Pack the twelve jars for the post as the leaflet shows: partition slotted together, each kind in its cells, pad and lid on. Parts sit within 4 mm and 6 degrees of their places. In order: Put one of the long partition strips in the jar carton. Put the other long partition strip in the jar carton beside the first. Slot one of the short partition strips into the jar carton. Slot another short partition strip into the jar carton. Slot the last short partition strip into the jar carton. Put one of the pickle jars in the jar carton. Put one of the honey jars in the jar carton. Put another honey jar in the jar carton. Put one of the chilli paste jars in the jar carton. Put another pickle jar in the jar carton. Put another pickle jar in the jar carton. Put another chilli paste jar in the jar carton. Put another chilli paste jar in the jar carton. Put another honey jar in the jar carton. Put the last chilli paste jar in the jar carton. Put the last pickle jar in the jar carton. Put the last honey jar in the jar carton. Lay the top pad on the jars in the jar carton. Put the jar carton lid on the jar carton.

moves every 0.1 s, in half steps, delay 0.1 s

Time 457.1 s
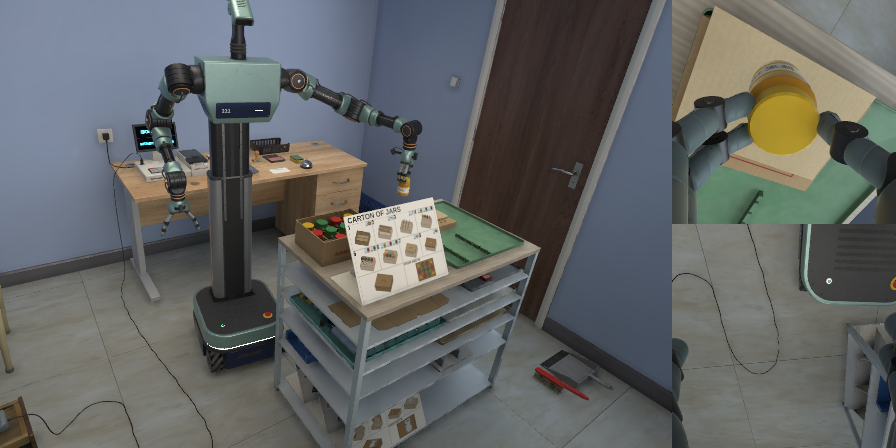C527 R349739679501600500585499553126t500425646i512574647m488574647e315634734 L593673720504599510537489592039t500529645i512474646m488473646e530614765

L467496463502430500500
L469498463502428500500
L469498465500428500500
L469496465500428500500
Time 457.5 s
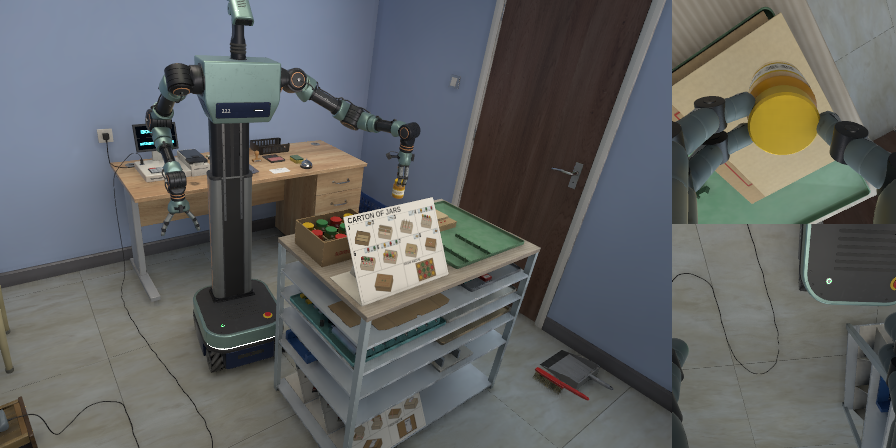C527 R349739679501600500585499553126t500425646i512574647m488574647e315634734 L586674711498599512484488598039t500529645i512474646m488473646e529620758

L469494465502430500500
L469496465502428502500
L471496467500428500500
L471496467500430500500
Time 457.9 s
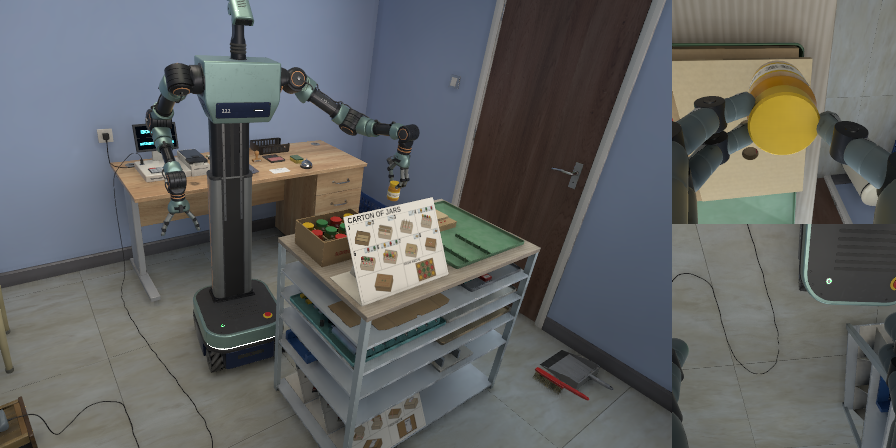C527 R349739679501600500585499553126t500425646i512574647m488574647e315634734 L580674703491599510436487576039t500529645i512474646m488473646e528623752

L471496467502428502500
L469496467500428502500
L469496467500428500500
L469496467500430502500
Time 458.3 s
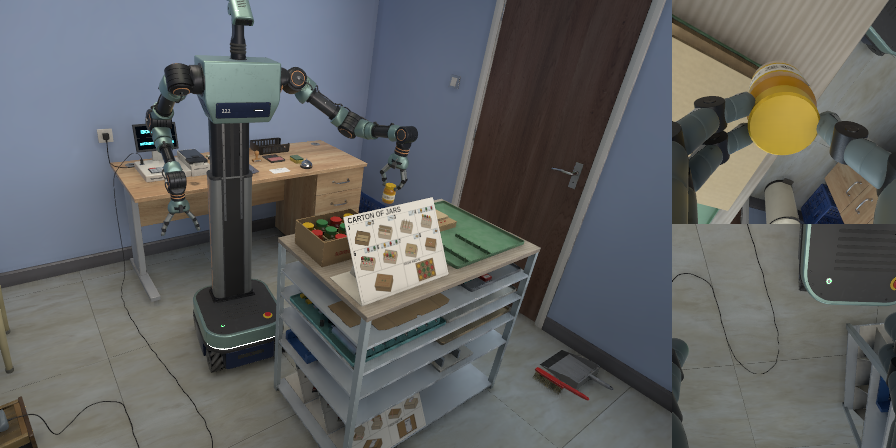C527 R349739679501600500585499553126t500425646i512574647m488574647e315634734 L574674696486599504406486531039t500529645i512474646m488473646e527625750

L469496467500430502500
L469496467500430502500
L467496465500428502500
L465496463500428502500
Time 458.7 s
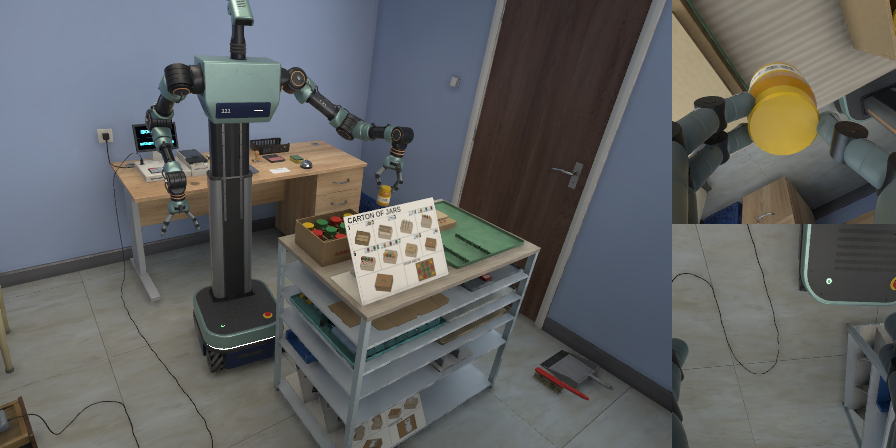C527 R349739679501600500585499553126t500425646i512574647m488574647e315634734 L568674688485599497403484479039t500529645i512474646m488473646e525627750

L465496463500428500500
L464496458498428500500
L462496456498428502500
L460496456498428502500
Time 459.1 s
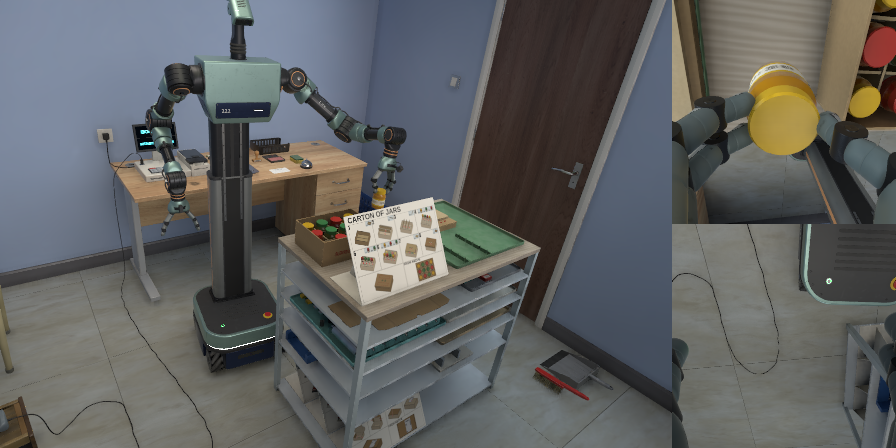C527 R349739679501600500585499553126t500425646i512574647m488574647e315634734 L561674679488599489428484433039t500529645i512474646m488473646e522631749

L456496450498428502500
L450496442500432500500
L441496430500446500500
L433496419498464500500
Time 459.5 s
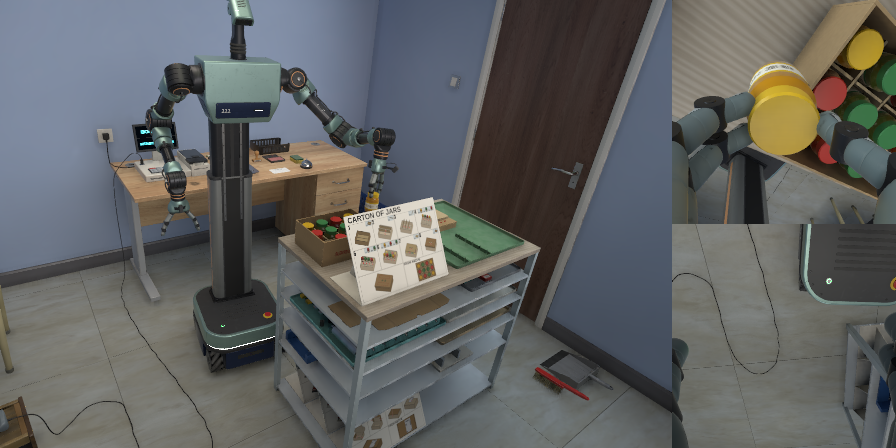C527 R349739679501600500585499553126t500425646i512574647m488574647e315634734 L551674667495599484471483406039t500529645i512474646m488473646e515639741

L428498411500482500500
L426498409
L422496405
L426496409
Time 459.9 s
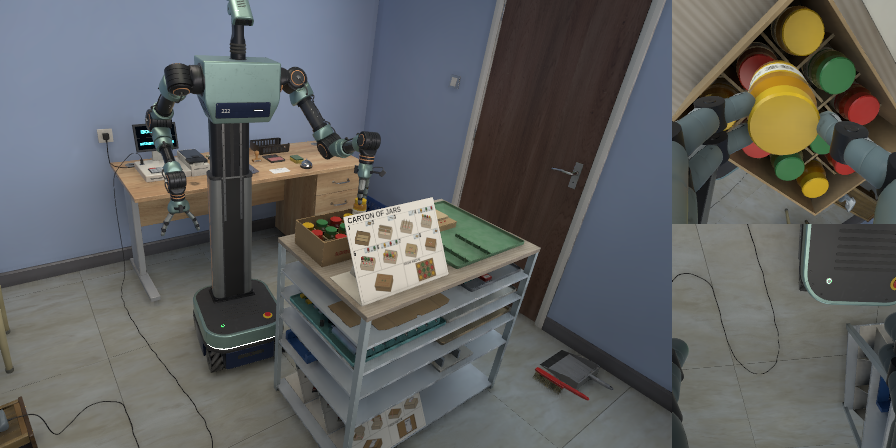C527 R349739679501600500585499553126t500425646i512574647m488574647e315634734 L536674647496599483482483403039t500529645i512474646m488473646e500645719

L424496409498500500500
L426496411
L427496413
L437496423
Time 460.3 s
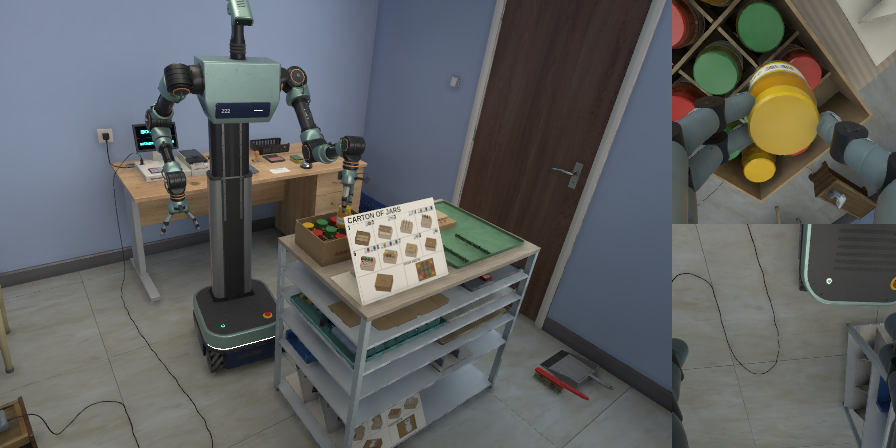C527 R349739679501600500585499553126t500425646i512574647m488574647e315634734 L520674626496599483482483403039t500529645i512474646m488473646e485643701

L450496440
L469496463
L487496485
L496496498
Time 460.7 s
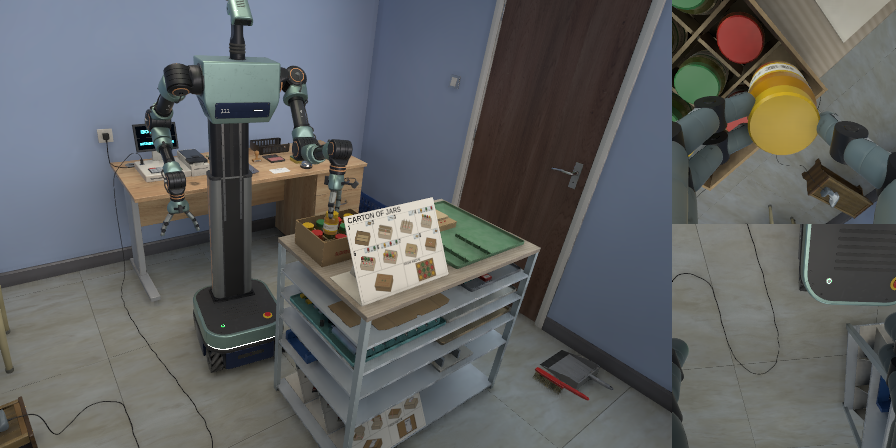C527 R349739678501600500585499553126t500425646i512574647m488574647e315634734 L510674615496599483482483403039t500529645i512474646m488473646e480640693

hold
hold
hold
hold
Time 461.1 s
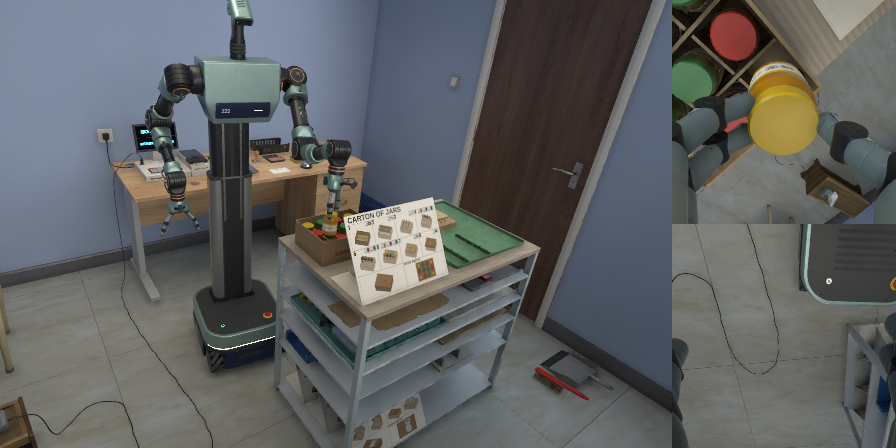C527 R349739679501600500585499553126t500425646i512574647m488574647e315634734 L510674614496598483482482403039t500529645i512474646m488473646e480639693

L500498504
L502498506
hold
hold
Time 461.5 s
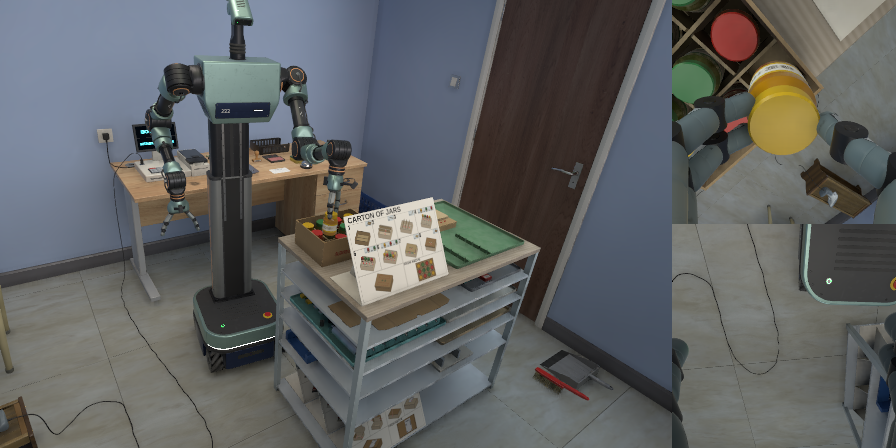C527 R349739679501600500585499553126t500425646i512574647m488574647e315634734 L511674615497598483482482403039t500529645i512474646m488473646e480640694

hold
L492504498
L484514495500500498500
L488534498
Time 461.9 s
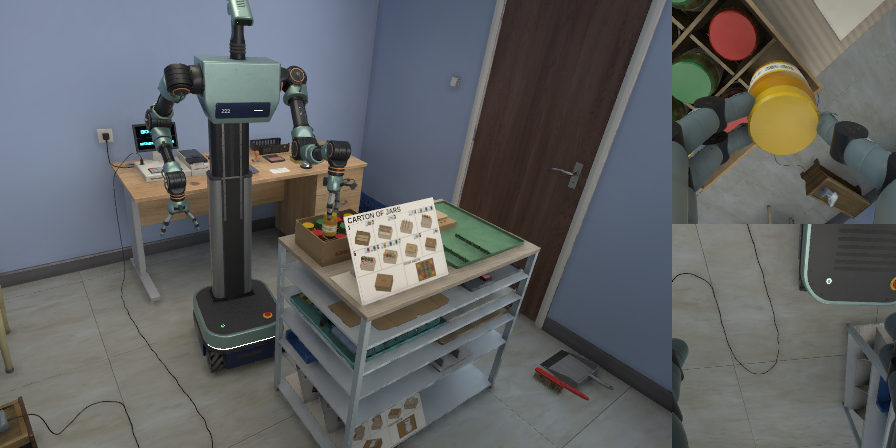C527 R349739679501600500585499553126t500425646i512574647m488574647e315634734 L509676614497598483482483403039t500529645i512474646m488473646e478640693

L494552500
L500562504
L502564504500500500500
L500562502
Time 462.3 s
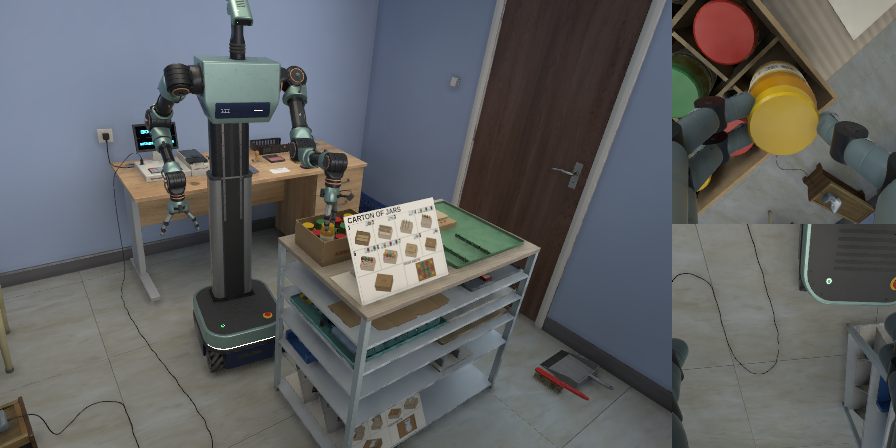C527 R349739679501600500585499553126t500425646i512574647m488574647e315634734 L509690614497599484482483403039t500529645i512474646m488473646e477642695

L498558502
L498544504
L500530504t500483495i500514496m500514496
L500512502t500494499i500505499m500505499
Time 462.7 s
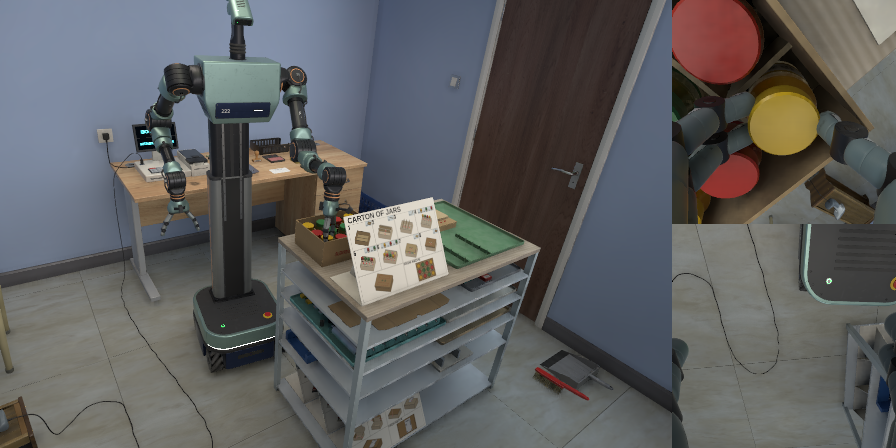C527 R349739678501600500585499553126t500425646i512574647m488574647e315634734 L509701614497599483482483403039t500529645i512474646m488473646e477643696

Lt500501500i500499500m500499500
L500498502t500502500i500498500m500498500
Lt500502500i500497500m500497500
hold
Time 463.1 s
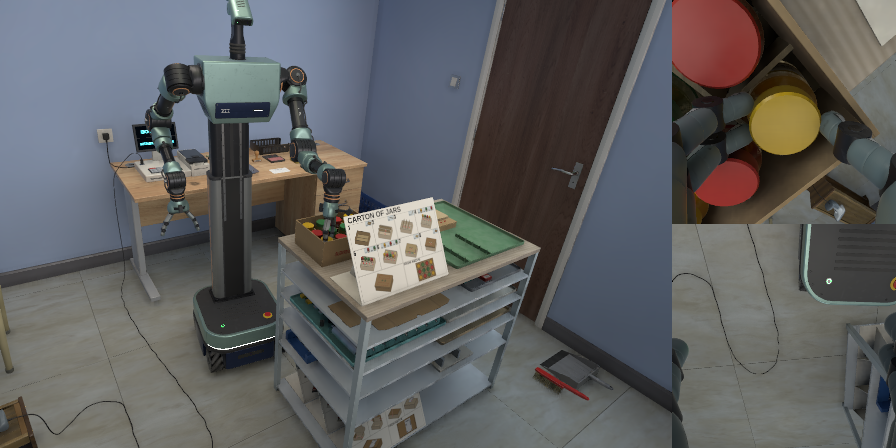C527 R349739679501600500585499553126t500425646i512574647m488574647e315634734 L509701614497599483482483403044t500533645i512472646m488471646e477642696

hold
hold
L500482504t500499499
L500464504t500501500i500504500m500504500
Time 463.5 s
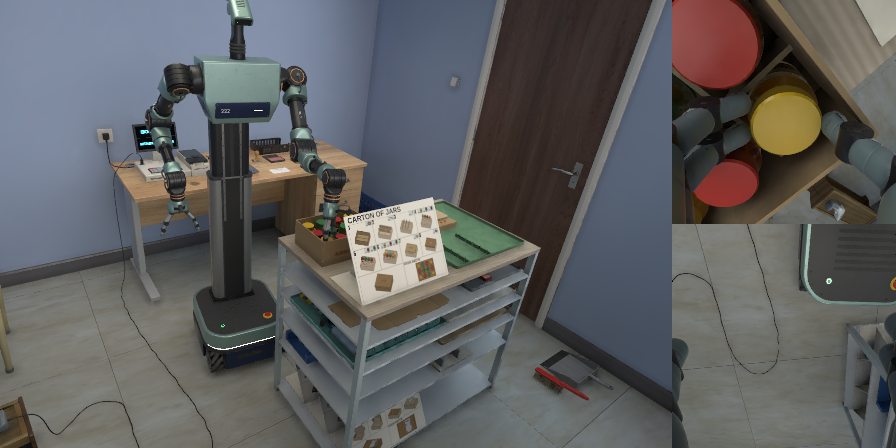C527 R349739678501600500585499553126t500425646i512574647m488574647e315634734 L509700614497599483482483403046t500533645i512470646m488470646e477643696

L502446504i500505500
L506438508500502500500m500505500
L525448527502504498500t500500501i500499500m500500501
L546468548502508494500t500492499i500504499m500504499
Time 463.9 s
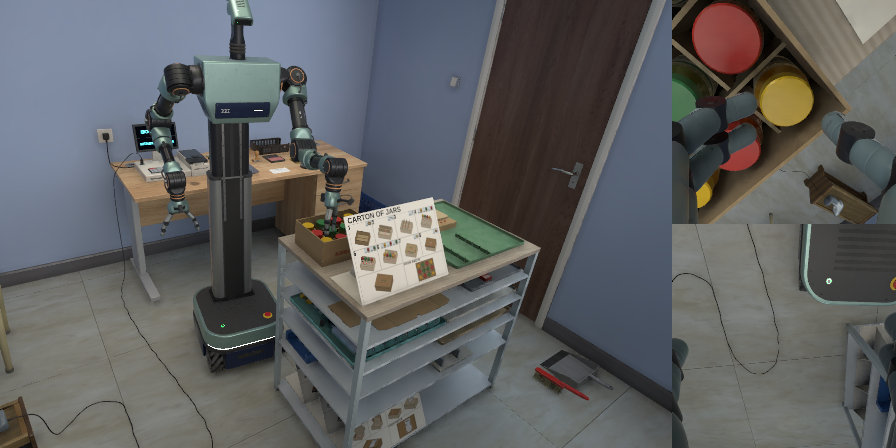C527 R349739679501600500585499553126t500425646i512574647m488574647e315634734 L511688616498599484480484403043t500534645i512474646m488474647e479643697

L567484569502514492500t500497500i500502500m500502500
L579494581504518490500t500495500
L587498588505522486500t500496501
L585498587503524484500
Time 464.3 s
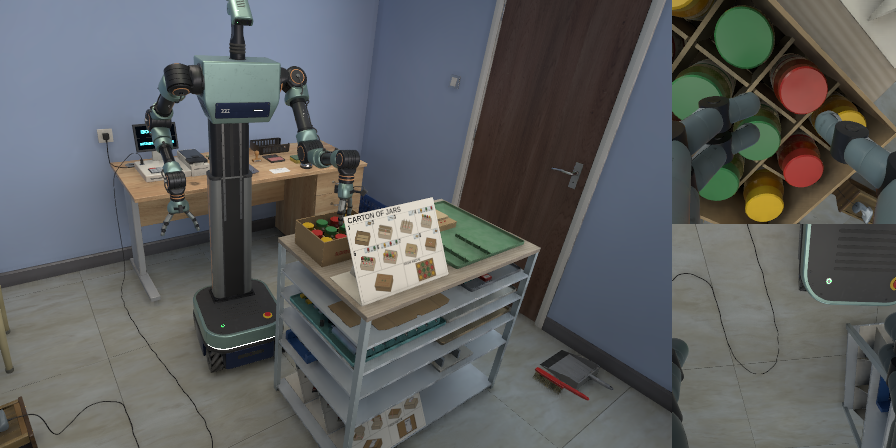C527 R349739679501600500585499553126t500425646i512574647m488574647e315634734 L528687633504599486467488406035t500528645i512476646m488476646e488647709

L585498587503526482500t500495499i500504499m500504499
L583498587503528482500t500487496i500510498m500511498
L581500583501528482500t500499499i500500501m500500501
L583500585501528480500t500502501i500497501m500497501
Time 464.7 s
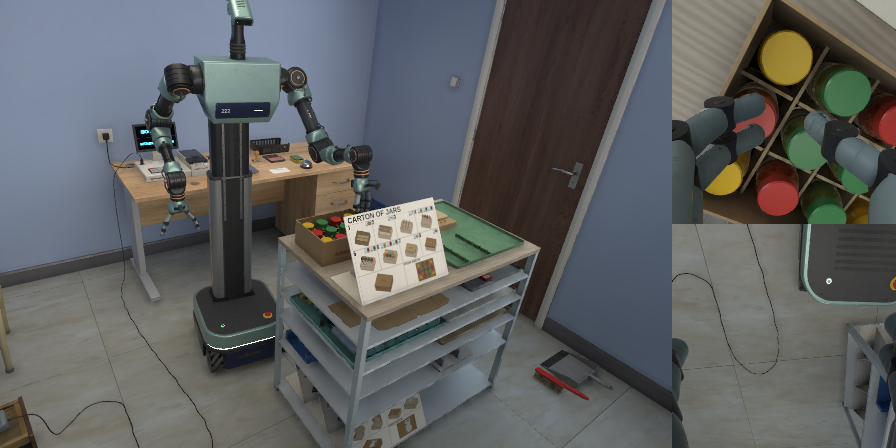C527 R349739679501600500585499553126t500425646i512574647m488574647e315634734 L547687651514598485447495415020t500519644i512482645m488482646e500648727

L583498587499530480500
L583498587497530480500
L583498587497530480500
L581498585495530480500
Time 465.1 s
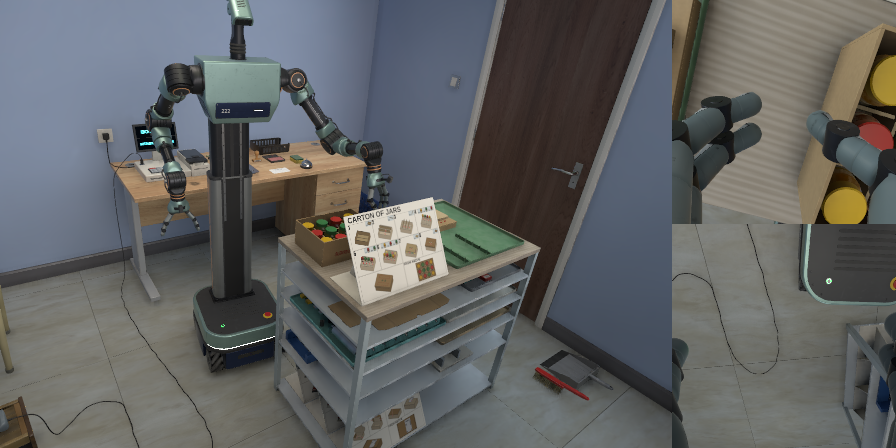C527 R349739679501600500585499553126t500425646i512574647m488574647e315634734 L565687670525595479429503430030t500524645i512477647m488477647e512641751

L583498585493530480500
L583498585493528482500
L581498587493526484500
L581500585493526486500
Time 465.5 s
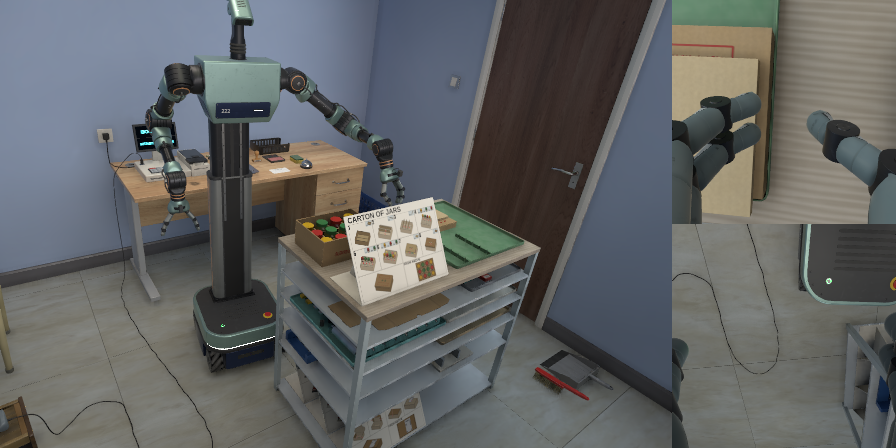C527 R349739679501600500585499553126t500425646i512574647m488574647e315634734 L584687689532589469417511446030t500524645i512477647m488477647e523621773

L583498583493524486500
L585498583491522486500
L577502577492518490500
L571510571494514492500
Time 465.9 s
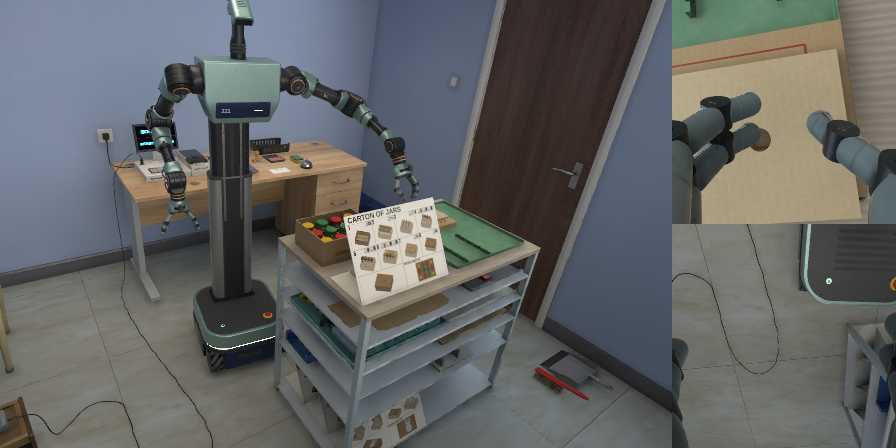C527 R349739679501600500585499553126t500425646i512574647m488574647e315634734 L602687707534584458410517460030t500524645i512477647m488477647e528606780

L552532552496510494500
L529554529498506496500
L510556510
L498548500500500498500
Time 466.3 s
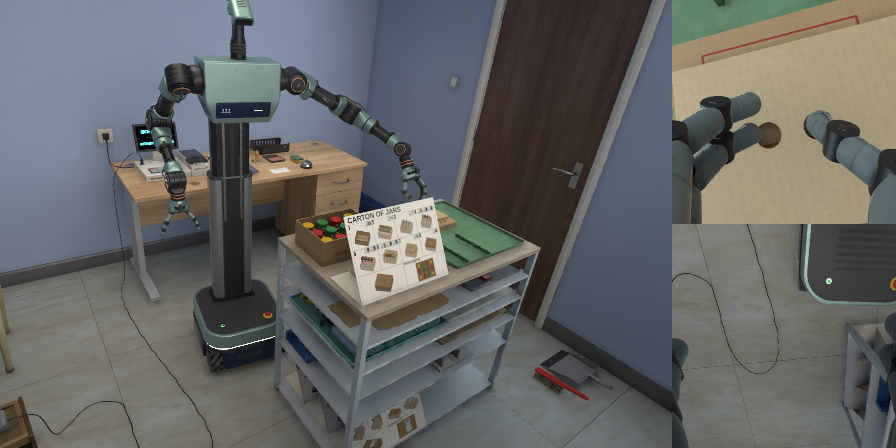C527 R349739679501600500585499553126t500425646i512574647m488574647e315634734 L611697715534582454408518464030t500524645i512477647m488477647e525618774

L496526498
hold
hold
hold
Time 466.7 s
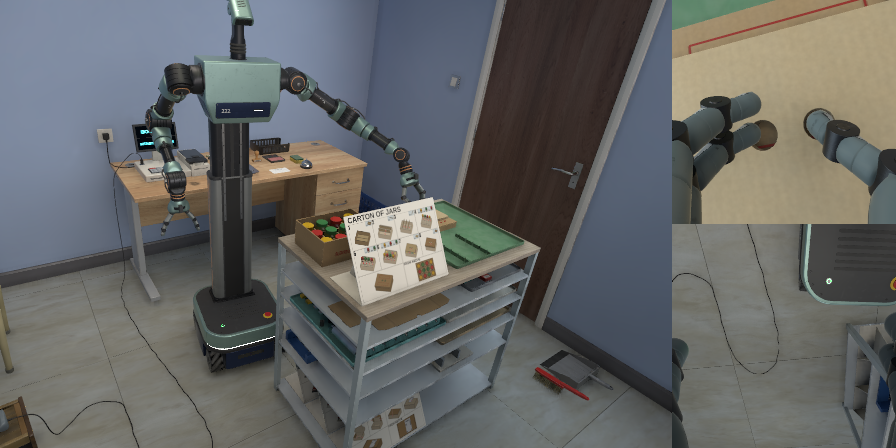C527 R349739679501600500585499553126t500425646i512574647m488574647e315634734 L610701715535582455409519464030t500524645i512477647m488477647e524621772

hold
hold
L496496496
hold
L496496498
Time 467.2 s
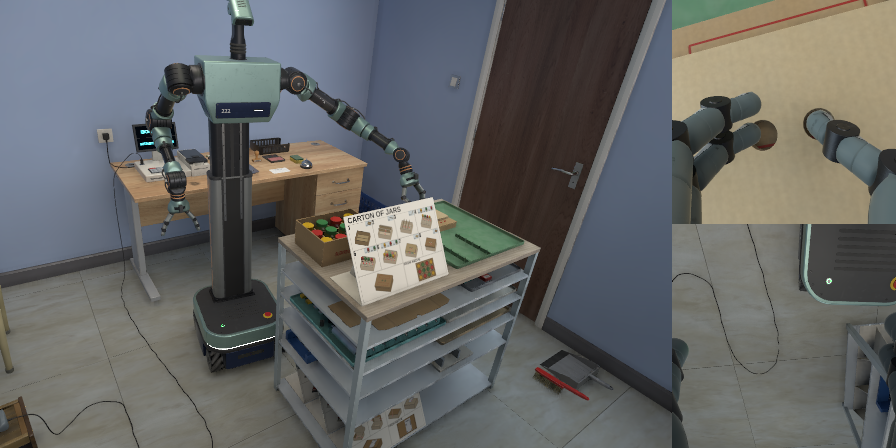C527 R349739679501600500585499553126t500425646i512574647m488574647e315634734 L610701714535582455409519464030t500524645i512477647m488477647e524621772

hold
hold
L500514500
L500530500
